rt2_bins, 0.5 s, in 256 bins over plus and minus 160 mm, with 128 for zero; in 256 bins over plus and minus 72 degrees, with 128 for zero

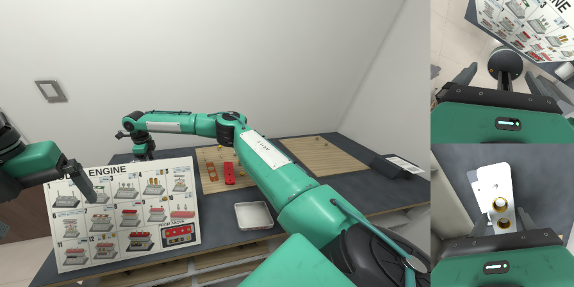R 730 -57 113, 0 0 -100, 90 -43 0, 67. L 411 124 317, 0 0 -100, 0 -100 0, 110. Base. Head -32 33. Camera 131 -47 557, 71 -45 -55, -53 -85 0

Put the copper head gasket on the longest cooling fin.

0 128 127 147 128 128 128 99 128 128 128 128 128 128 0 128 128 128 128 128
